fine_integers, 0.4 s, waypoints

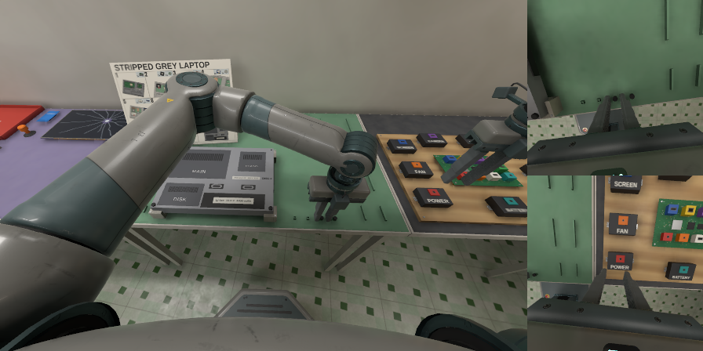R 454 -507 138, 0 0 -100, -10 -100 0, 40. L 392 -168 23, 0 0 -100, -1 -100 0, 22. Base. Camera 130 -1 543, 62 2 -78, 3 -100 0
45358,-50685,13769,31367,-1517,65,4000,39199,-16759,2288,-31402,117,-11,2222,0,0,0

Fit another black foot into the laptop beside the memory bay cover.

45359,-50698,13759,31369,-1518,65,4000,39184,-16773,2288,-31406,112,-9,22,-1,6,2
